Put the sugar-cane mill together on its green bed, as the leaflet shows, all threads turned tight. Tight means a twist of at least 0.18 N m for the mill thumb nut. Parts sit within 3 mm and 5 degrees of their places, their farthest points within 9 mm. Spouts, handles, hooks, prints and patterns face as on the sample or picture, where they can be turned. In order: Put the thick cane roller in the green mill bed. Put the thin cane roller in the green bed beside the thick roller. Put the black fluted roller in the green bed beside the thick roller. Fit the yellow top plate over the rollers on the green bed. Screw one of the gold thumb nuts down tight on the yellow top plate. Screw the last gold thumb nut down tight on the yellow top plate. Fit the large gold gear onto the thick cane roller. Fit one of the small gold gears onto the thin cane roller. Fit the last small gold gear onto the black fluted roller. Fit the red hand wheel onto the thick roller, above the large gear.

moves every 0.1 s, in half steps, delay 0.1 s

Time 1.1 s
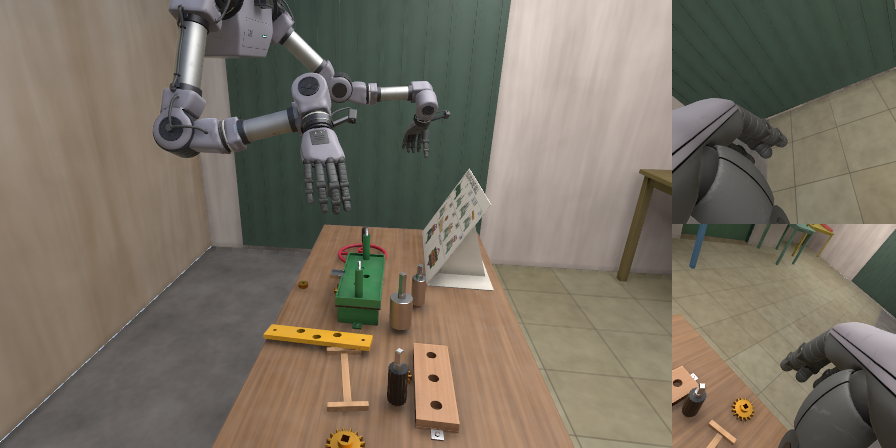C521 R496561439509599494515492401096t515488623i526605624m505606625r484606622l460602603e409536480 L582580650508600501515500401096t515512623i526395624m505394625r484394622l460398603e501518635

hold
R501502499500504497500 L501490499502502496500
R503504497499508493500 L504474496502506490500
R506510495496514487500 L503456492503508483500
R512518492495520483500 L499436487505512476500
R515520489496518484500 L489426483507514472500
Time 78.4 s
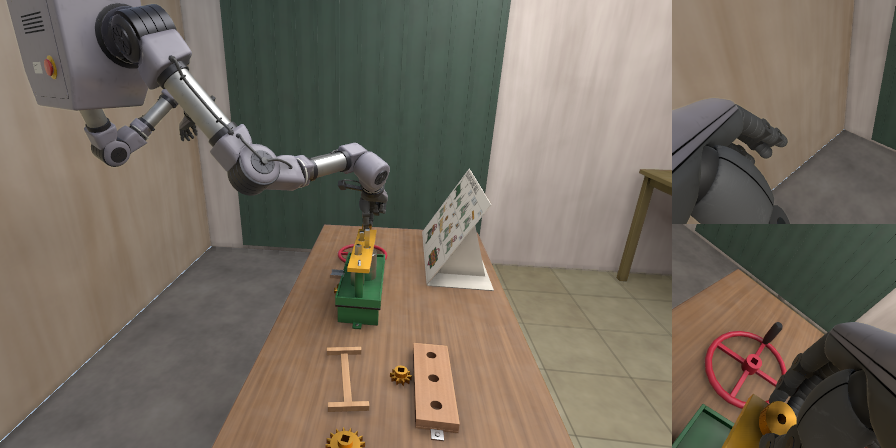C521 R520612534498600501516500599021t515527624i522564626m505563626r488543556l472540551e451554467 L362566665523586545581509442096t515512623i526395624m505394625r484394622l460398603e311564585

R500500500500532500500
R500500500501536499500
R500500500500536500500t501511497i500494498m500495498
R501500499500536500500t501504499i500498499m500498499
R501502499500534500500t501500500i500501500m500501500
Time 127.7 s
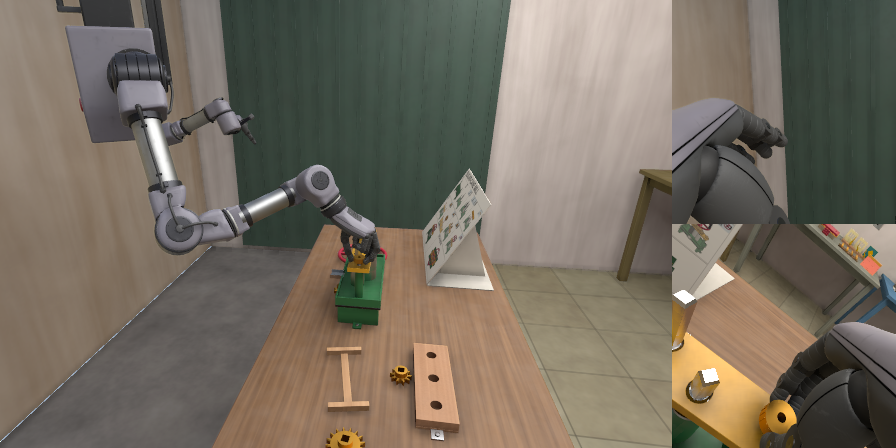C521 R511612478501600501599500484021t515528624i522565625m505564625r488543556l472540551e412583452 L404566690534565568548550428096t515512623i526395624m505394625r484394622l460398603e319565644

R500500503500522500500
Rt500499500i500501500m500501500
R500500500t500499500
Rt500497500i500503500m500503500
Rt500494500i501506500m500508500r500499503l500499502
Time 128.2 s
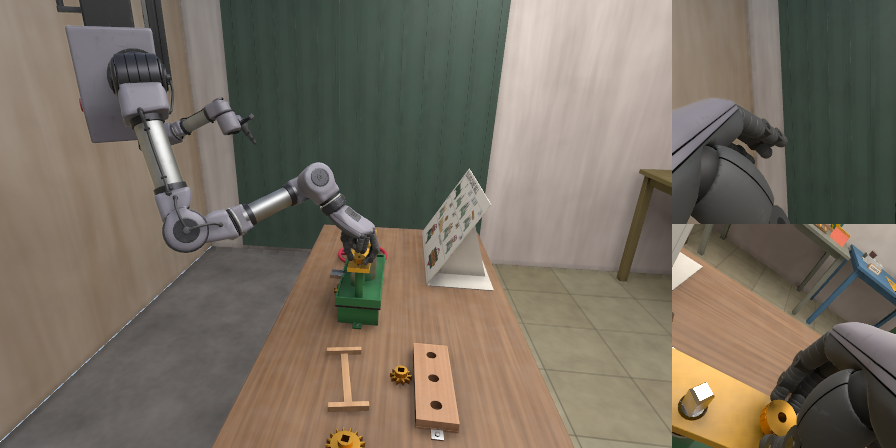C521 R510612479501600501595500468025t515526624i522567625m505566625r488543556l472540551e412586458 L404566690534565568548550428096t515512623i526395624m505394625r484394622l460398603e319565644

R504500502t500492500i501508500m500509500r500499505l501498505
R521502511500494500500t500495500r500499505l501498506
R540502520500490500500r500499505
R546502511500488500500r500499505l500500503
R542502499500488500500r500499504l500500502
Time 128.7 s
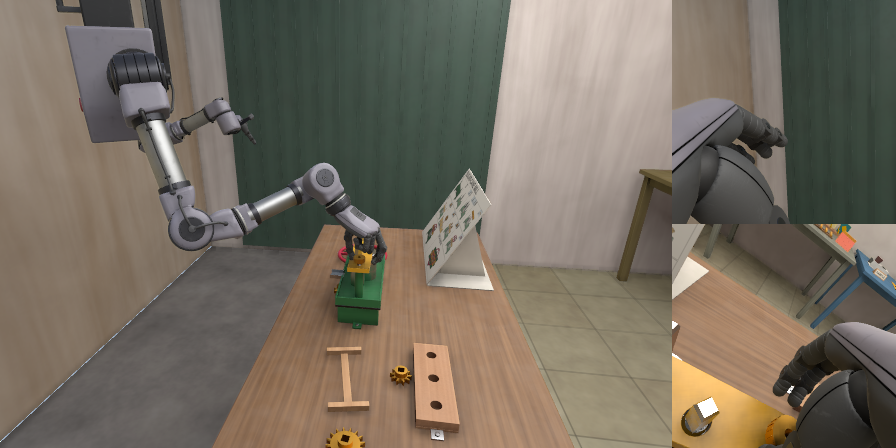C521 R515613481501600501596500472043t514517624i523575625m505576625r488541562l473538557e416585461 L404566690534565568548550428096t515512623i526395624m505394625r484394622l460398603e319565644

R533500483499488499500
R522500474499486499500t499503500
R507500466499486501500
R490502463499486501500t496500500
R474504472500486500500
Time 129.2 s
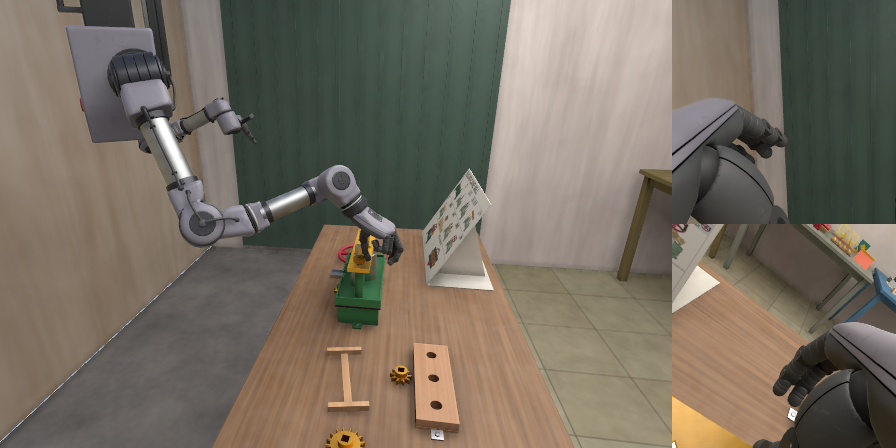C521 R523612477500600501599500484039t518522624i523576625m505576625r489540566l473538559e422582457 L404566690534565568548550428096t515512623i526395624m505394625r484394622l460398603e319565644

R465504486500486500500t496495500
R465504503500488500500t498493500
R467502517500488500500t500493500
R476502530500486500500t502494501
R490502539503486500500t504496501
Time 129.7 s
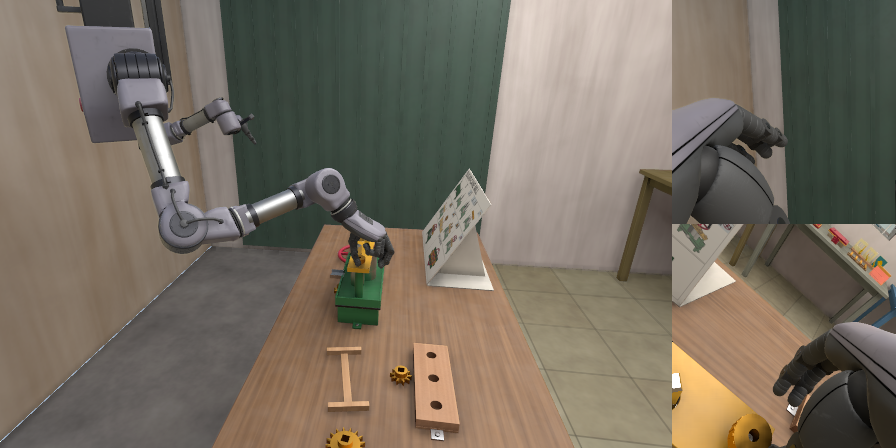C521 R516613475501600500600499496041t511519624i523576625m505576625r489540566l473538559e416580446 L404566690534565568548550428096t515512623i526395624m505394625r484394622l460398603e319565644

R507500540503488500500t504498501
R520500533500488500500t504502500
R530500521500488500500t504505500
R535498505500488500500t502507500
R532498487499488499500t501508500
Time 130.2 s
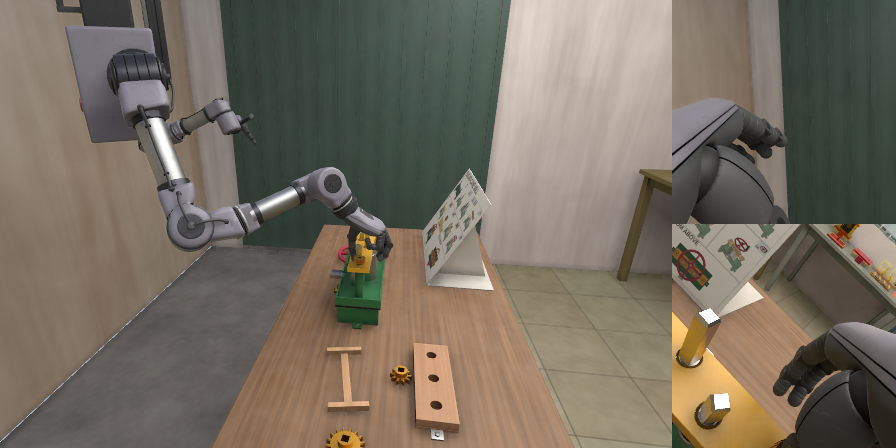C521 R518613484500600501600500508049t516512625i523576625m505576625r489540566l473538559e418582454 L404566690534565568548550428096t515512623i526395624m505394625r484394622l460398603e319565644

R524498472499488499500t498507499
R508500465500486500500t496504499
R491502464500486500500t495500499
R475502474500488500500t496497500
R465502486500486500500t497495501
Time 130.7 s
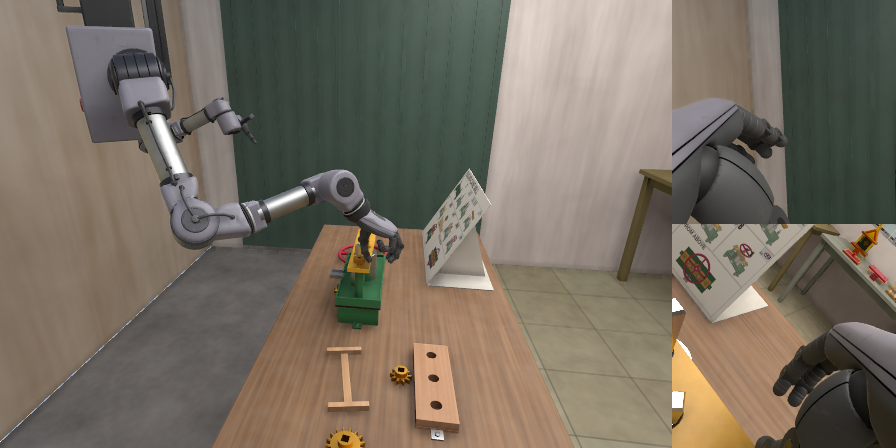C521 R523612479501600500598499519037t517523624i523576625m505576625r489540566l473538559e422577446 L404566690534565568548550428096t515512623i526395624m505394625r484394622l460398603e319565644

R462504503500486500500t499493501
R467502517500488500500t500493501
R478502532501488501500t502494501
R489502541501488501500t504497501
R504500540500488500500t505500500
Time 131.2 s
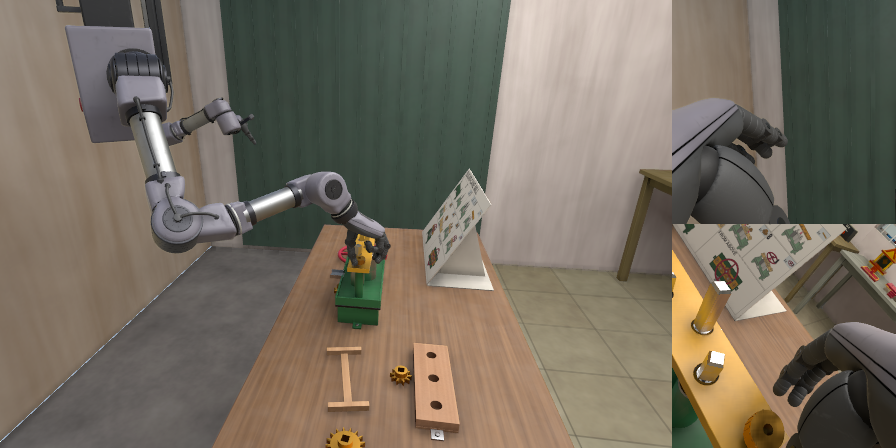C521 R514613479501600500595500532045t511515624i523576625m505576625r489540566l473538559e416575439 L404566690534565568548550428096t515512623i526395624m505394625r484394622l460398603e319565644

R520498533500488500500t505504500
R532498519500486500500t503506500
R535498505501486499500t501508499
R532498487501488499500t498508499
R525498471500488500500t496505499
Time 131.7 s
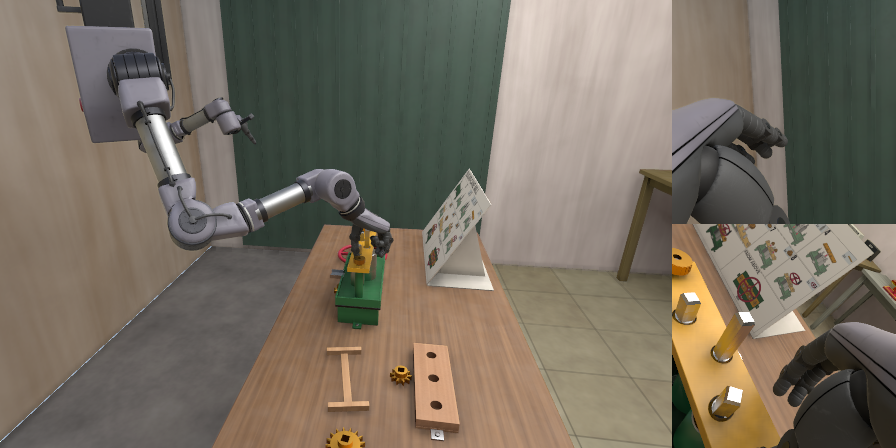C521 R518613486500600500591500542047t519514625i523576625m505576625r489540566l473538559e422578448 L404566690534565568548550428096t515512623i526395624m505394625r484394622l460398603e319565644

R508500465497486500500t495501500
R494502467500488500500t495498500
R491502478500492500500t496496501
Rt498494501
Rt499494501
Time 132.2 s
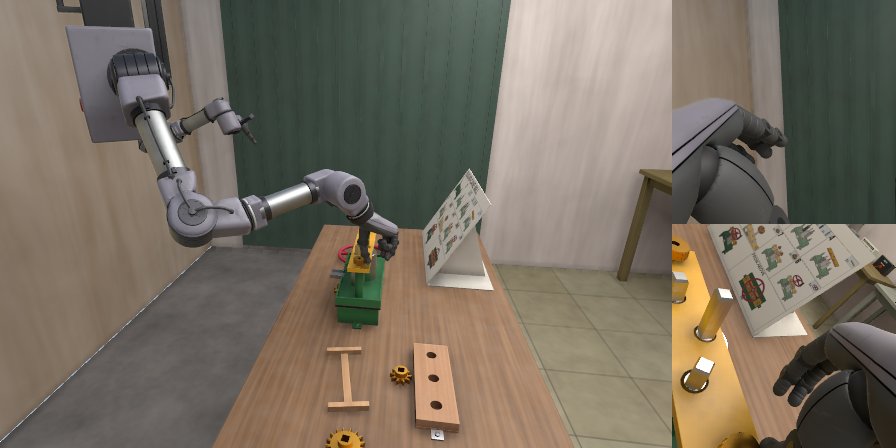C521 R521613480500600501585499552037t514524623i523576625m505576625r489540566l473538559e424573440 L404566690534565568548550428096t515512623i526395624m505394625r484394622l460398603e319565644

Rt500495500
R496502498t501495500
R485502492
R475502491t502496501
R468502498
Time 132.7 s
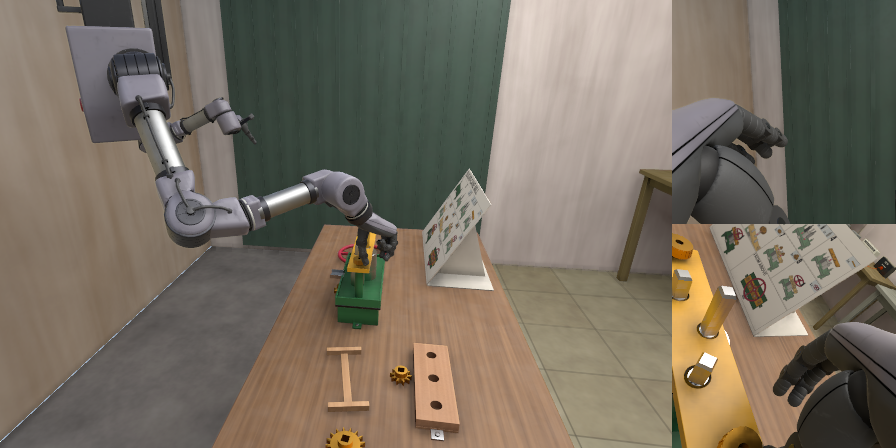C521 R520613479501600500585499553042t512519624i523576625m505576625r489540566l473538559e423572438 L404566690534565568548550428096t515512623i526395624m505394625r484394622l460398603e319565644

R467502512t503498501
R477502525
R488502534t504501500
R503498535t503503499
R516498532
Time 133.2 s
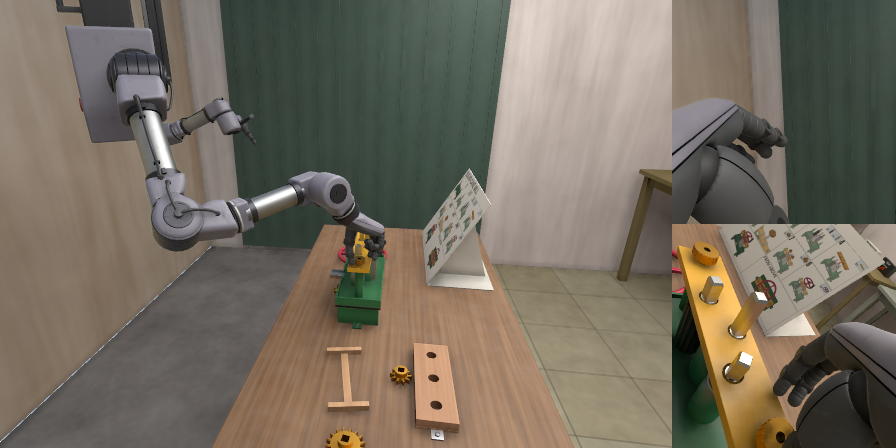C521 R513613481500600500585500553047t514513625i523576625m505576625r489540566l473538559e418573437 L404566690534565568548550428096t515512623i526395624m505394625r484394622l460398603e319565644

R528498521t501506499
R534498507t500506499
R533500491t499506500
R529500478t497504500
R517500468t496501500
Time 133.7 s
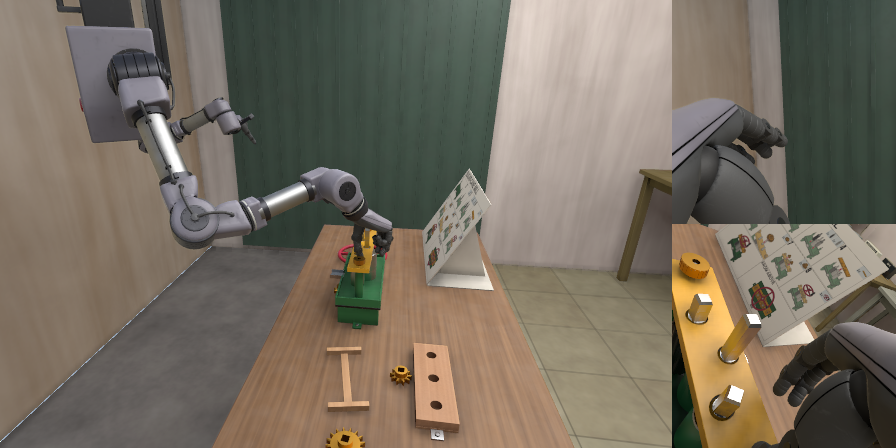C521 R519613487500600501585499552041t519520624i523576625m505576625r489540566l473538559e423577446 L404566690534565568548550428096t515512623i526395624m505394625r484394622l460398603e319565644

R503500465t496499500
R488502467t496497500
R478502474t497495501
R468504486t499494501
R465502500t500493501
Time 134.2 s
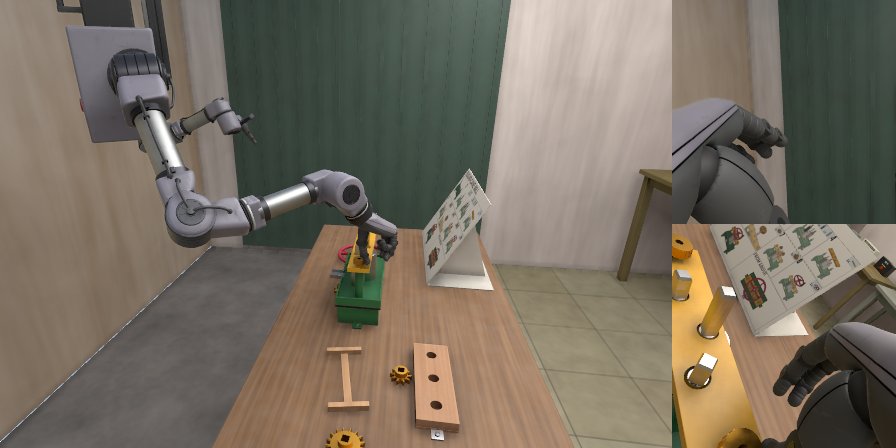C521 R520613479501600500585499553038t513523624i523576625m505576625r489540566l473538559e423572438 L404566690534565568548550428096t515512623i526395624m505394625r484394622l460398603e319565644

R470502515t502494501
R476502528t504496500
R490500534t504499500
R505498534t504502500
R519498529t503505500
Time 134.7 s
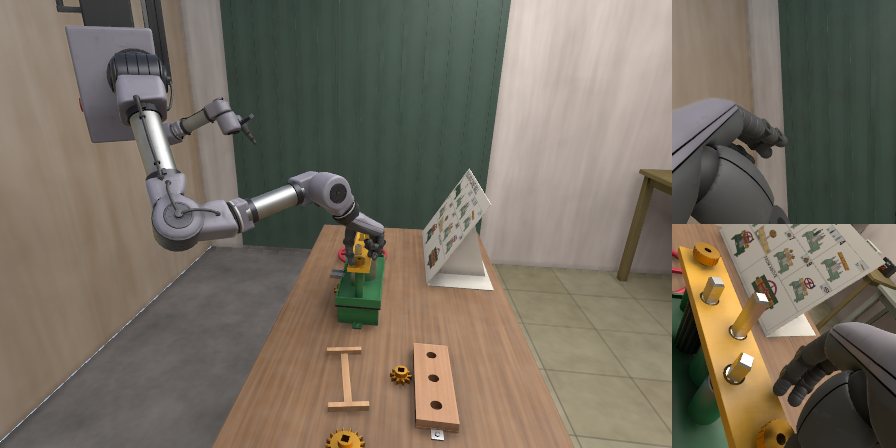C521 R513613482500600500585500553048t513512625i523576625m505576625r489540566l473538559e418574438 L404566690534565568548550428096t515512623i526395624m505394625r484394622l460398603e319565644

R529498519t502507500
R535498505t500508500
R536498491t498508499
R529500475t496505499
R515500467t495502499
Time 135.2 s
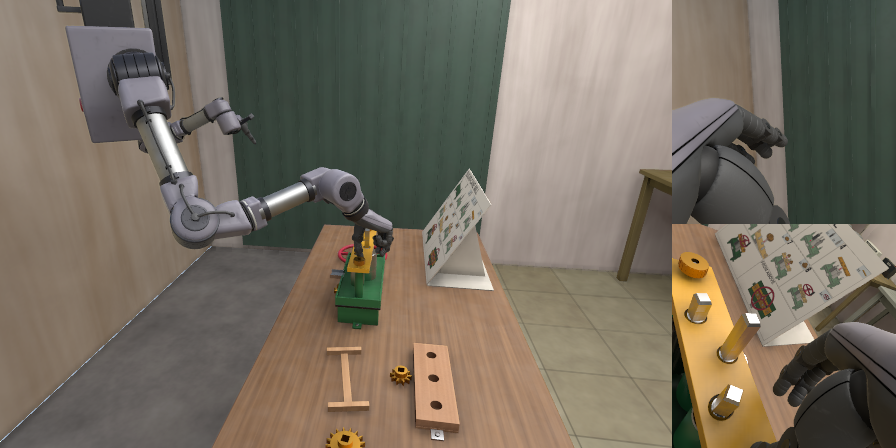C521 R520613487500600501585499552041t520520625i523576625m505576625r489540566l473538559e423576446 L404566690534565568548550428096t515512623i526395624m505394625r484394622l460398603e319565644

R500500465t496499500
R490500469
R496492479t498495501
R503484489t500494501
R493478498
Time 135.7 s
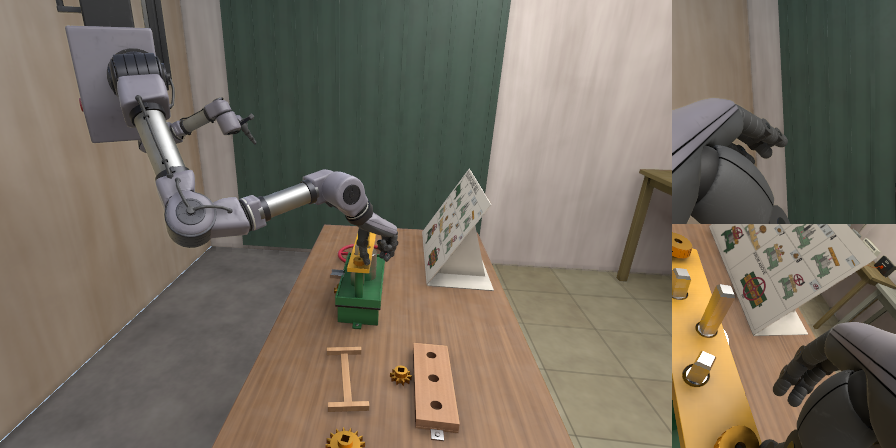C521 R521612478500600500585500553039t513521624i523576625m505576625r489540566l473538559e424572439 L404566690534565568548550428096t515512623i526395624m505394625r484394622l460398603e319565644

R472478502t502499500
R452494501
R446506501
R466518502
R490522501
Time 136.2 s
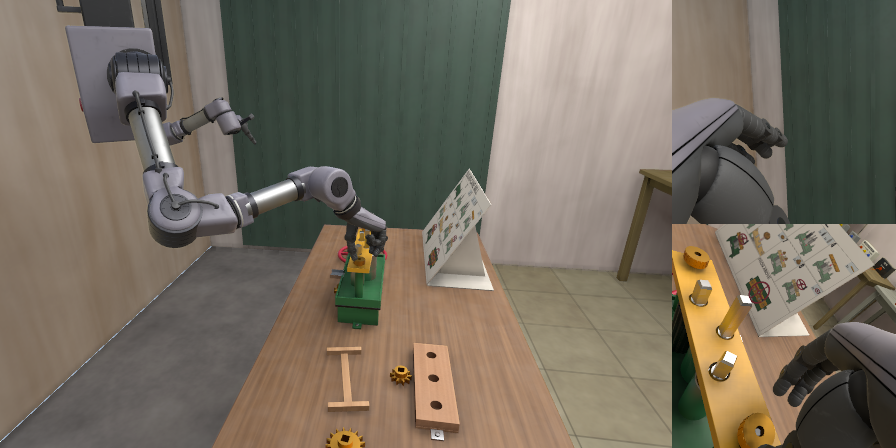C521 R512609478501600500585499553042t515518624i523576625m505576625r489540566l473538559e418568430 L404566690534565568548550428096t515512623i526395624m505394625r484394622l460398603e319565644

R500520503
R500512500
R501506499
hold
hold
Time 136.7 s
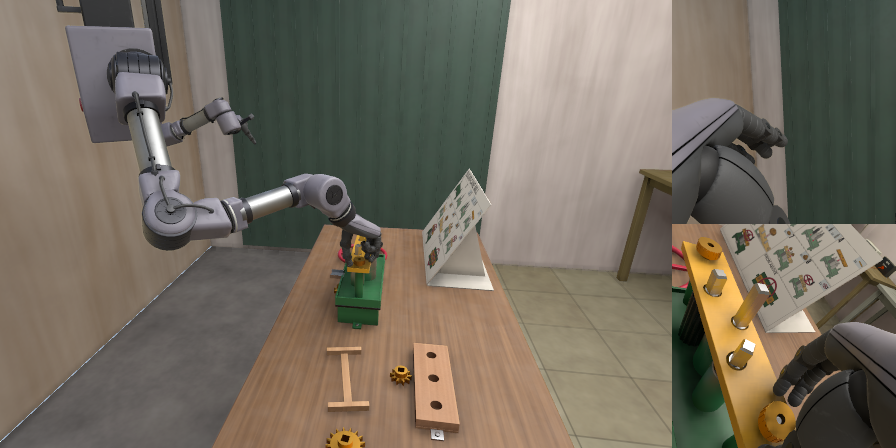C521 R511613478501600500585499553042t515518624i523576625m505576625r489540566l473538559e416570431 L404566690534565568548550428096t515512623i526395624m505394625r484394622l460398603e319565644

Rt500502500i500498500m500498500
Rt500505500i500495500m500495500
Rm500495500
Rt500504500i500495500m500495500
Rt500504500i500495500m500495500
Rt500504500i500495500m500495500
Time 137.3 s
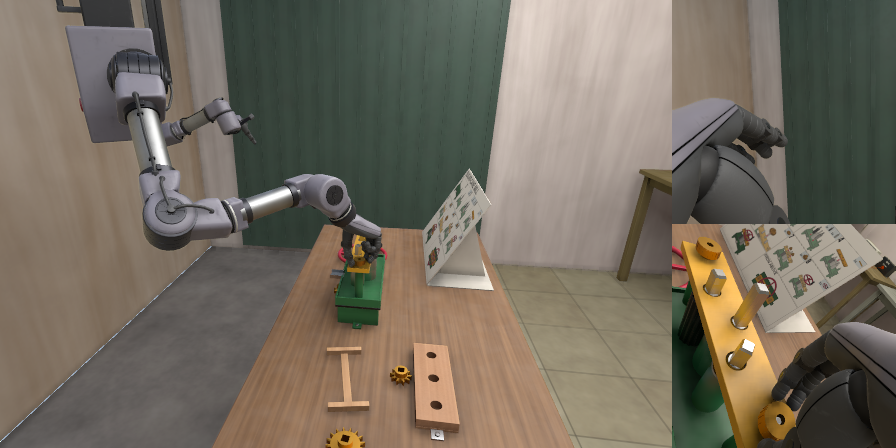C521 R511613479501600500585499553033t515523624i523571625m505571625r489540566l473538559e416570432 L404566690534565568548550428096t515512623i526395624m505394625r484394622l460398603e319565644

Rt500504500i500495500m500495500
Rt500499500i500495500m500494500
Rt500499500i500499500m500494500
Rt500502499i500498499m500499499
Rt501518496i499492498m500494497r500500499l500500499
Rt503529490i499486495m500489494r500500497l500500497
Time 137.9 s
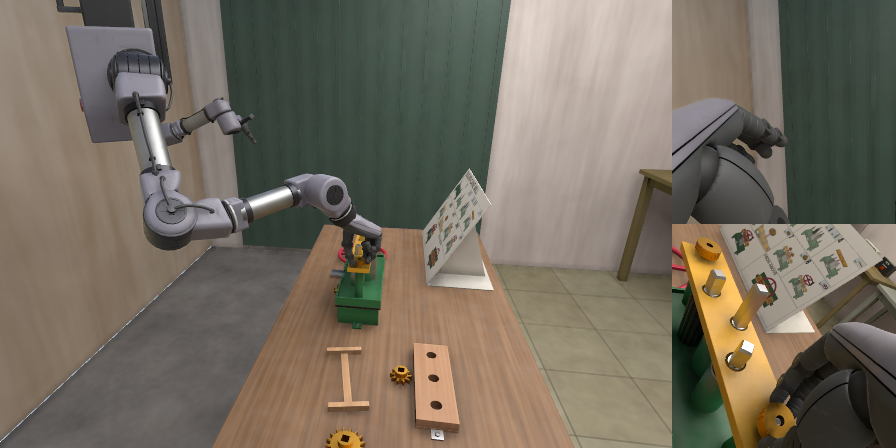C521 R511613479501600500585499553024t515525624i522565625m505563626r489540566l473538559e416570432 L404566690534565568548550428096t515512623i526395624m505394625r484394622l460398603e319565644

Rt503528490i499486495m500488494
R500500500t503528490i499484495m500487494r500500497l500500498
Rt503528490r500500497l500500498
Rt503529489m500487494l500500498
Rt504530488i499483494r500500497l500500498
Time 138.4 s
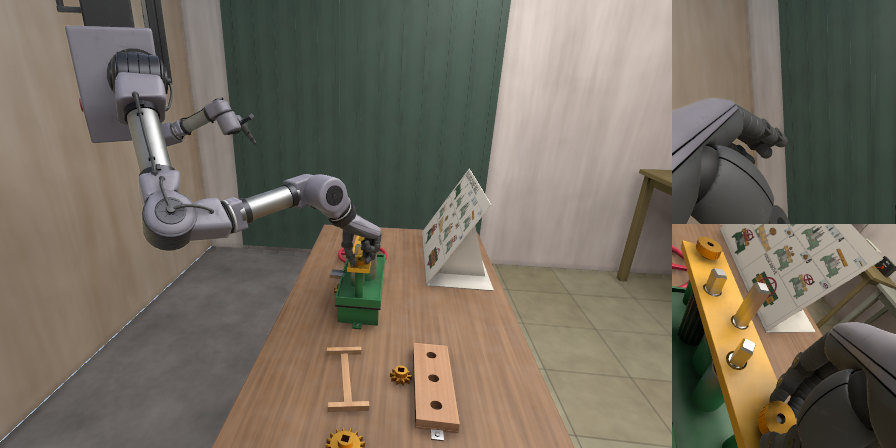C521 R511614479501600500585499553020t515528624i522564625m505562625r489540561l473538556e416570431 L404566690534565568548550428096t515512623i526395624m505394625r484394622l460398603e319565644

R500500500500504500500t504531488m500486494l500501498
R500500500500530500500i499482494r500501497l500501498
R500500500500556500500t504532487m500485493l500501498
R500500500500568500500t505533486i499482493r500501498
R500500500500570500500t506536484i498480492m500483492r500501499l500501499
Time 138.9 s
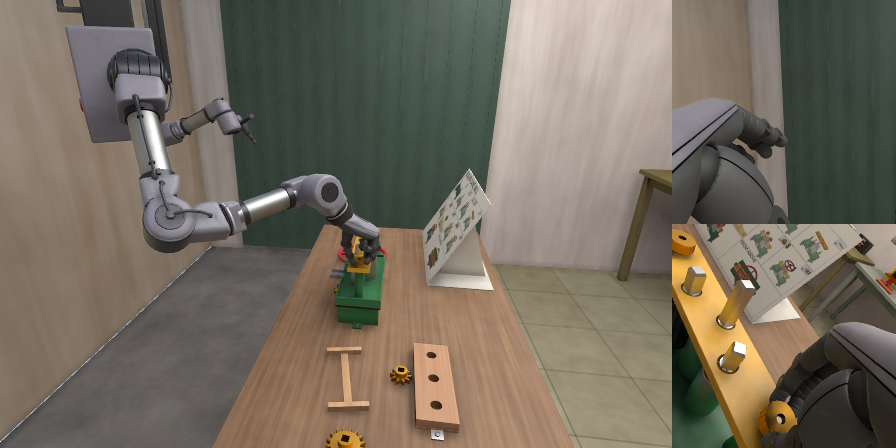C521 R511614479500600501594499534019t514528624i522564625m505562625r488541557l473539552e414574436 L404566690534565568548550428096t515512623i526395624m505394625r484394622l460398603e319565644

R500500500499570501500t507537483i498479492r500501499
R500500500499570501500l500501499
R500500500499570501500
R500500500499570501500
R500500500499570501500
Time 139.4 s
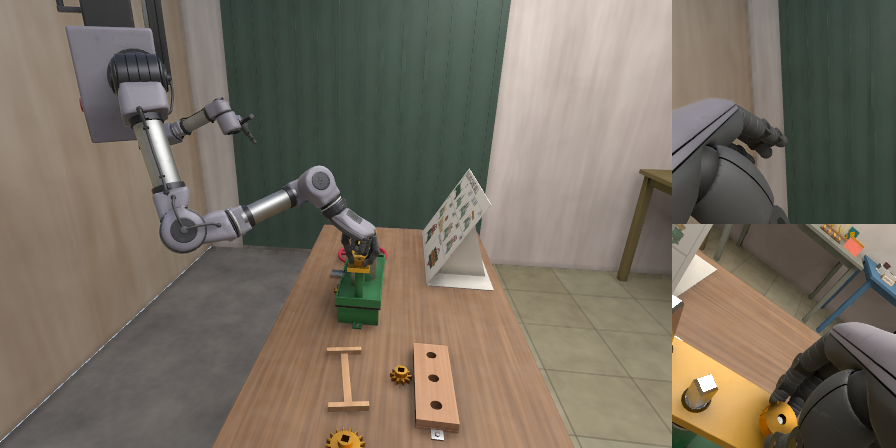C521 R511614479500600501595500470019t511529624i522563625m505562625r488542556l472540551e412586458 L404566690534565568548550428096t515512623i526395624m505394625r484394622l460398603e319565644

R500500500499570501500t512537483i498481492m500482491
R499500499499570501500
R499500499499568501500
R497500500499550501500t516537483m500481491
R499500499500482500500
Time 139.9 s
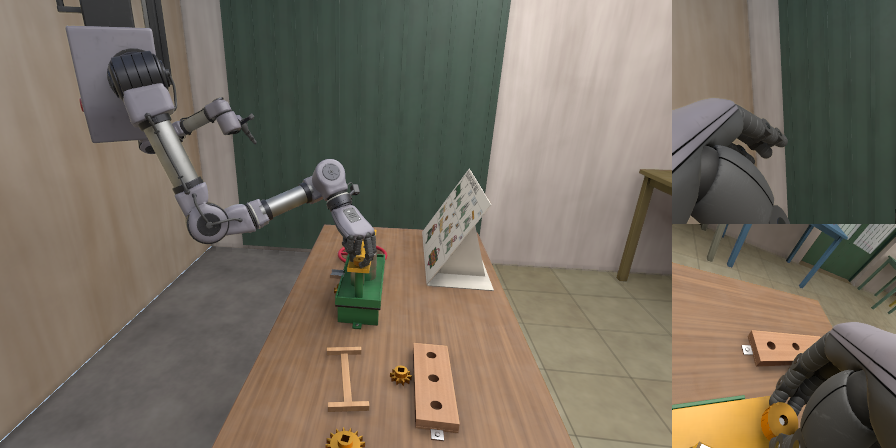C521 R511614479501600501558500419018t507529623i522562625m505563625r488542556l472540551e420587477 L404566690534565568548550428096t515512623i526395624m505394625r484394622l460398603e319565644

Rt519537483m500480490
hold
hold
hold
R500500500500512500500
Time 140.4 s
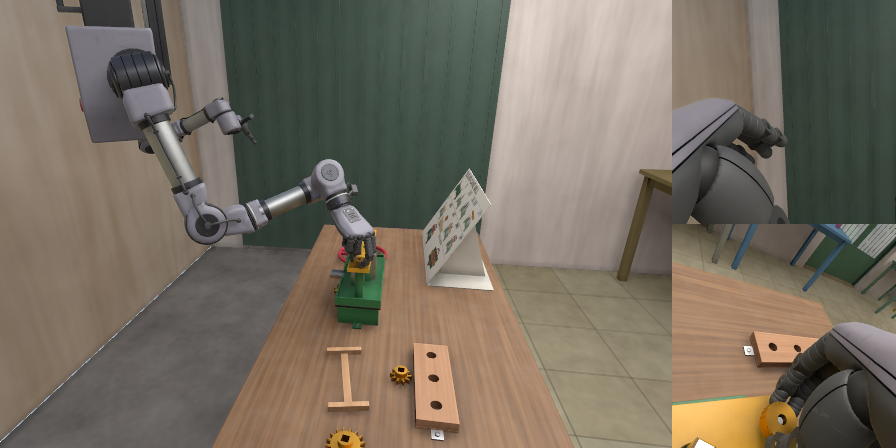C521 R511614478501600501565500424018t511529624i522562625m505562625r488542556l472540551e418587475 L404566690534565568548550428096t515512623i526395624m505394625r484394622l460398603e319565644

R500500500500522500500t516538482m500482491
R500500500500526500500
R500500500500524500500
R501500501500516500500
Rt518539482
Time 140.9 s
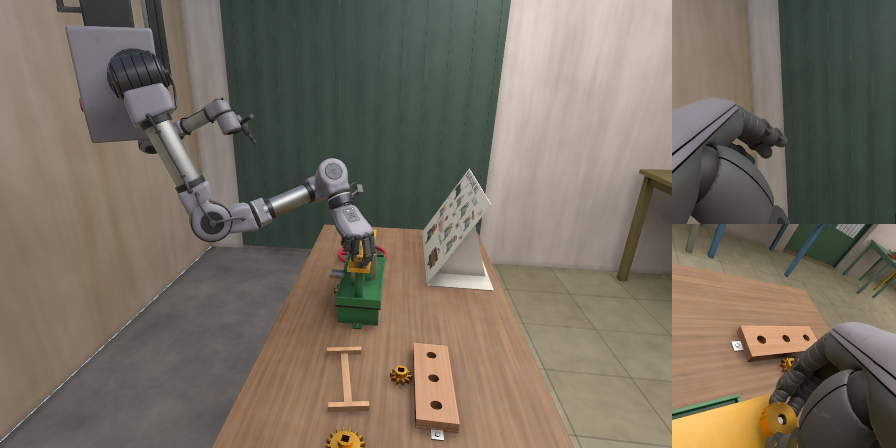C521 R511614478501600501554500416018t510529624i522562625m505562625r488542556l472540551e421587479 L404566690534565568548550428096t515512623i526395624m505394625r484394622l460398603e319565644

hold
hold
R500502500t511521494i499490497m500490496
Rt499500500i500499500m500499500
Rt500499500i500501500m500501500
hold
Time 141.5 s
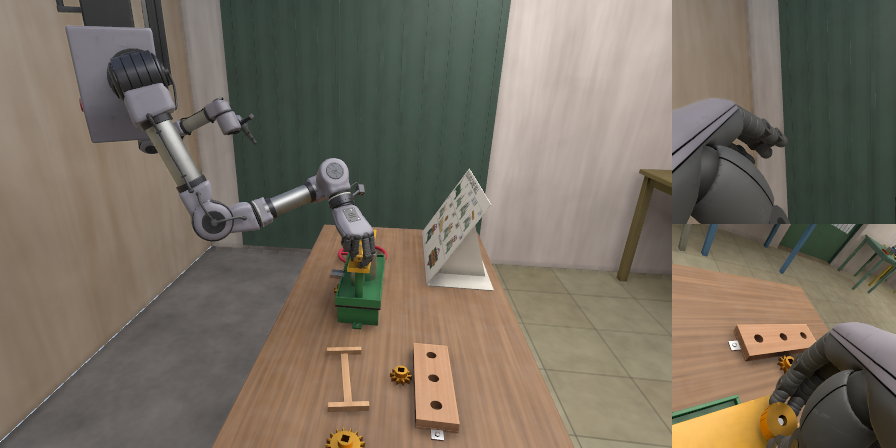C521 R511614478501600501551500414020t509528624i522562625m505563625r488542556l472540551e421587479 L404566690534565568548550428096t515512623i526395624m505394625r484394622l460398603e319565644

Rt502500500i500501500m500501500
Ri500501500
Rt502496500i500505500m500504500
Rt505492500i501510500m500509500r500498505l500499504
Rt505493500r500499505l501497505
Rt504498500i500504500m500504500r500500506l501498506
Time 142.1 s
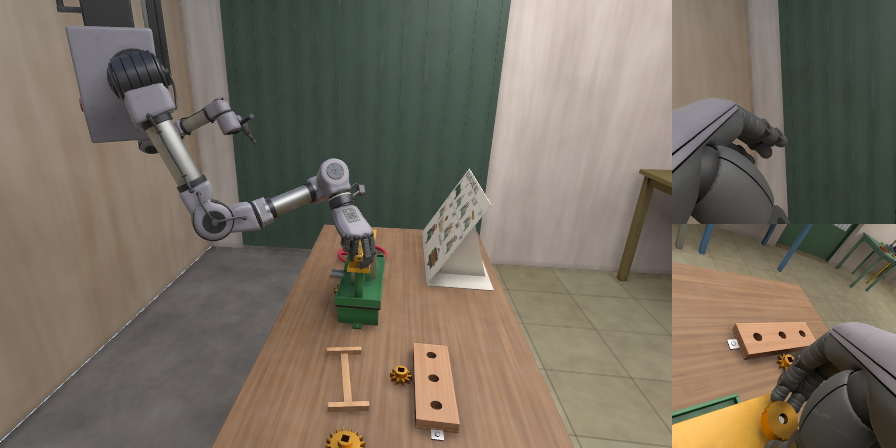C521 R511614479501600501550500413031t511522624i522569625m505569626r488542557l472540552e421587479 L404566690534565568548550428096t515512623i526395624m505394625r484394622l460398603e319565644

Ri500499500r500499505l500499505
Ri500499500r500499505
R500498500t500501500
R500482500l500500501
R497464497
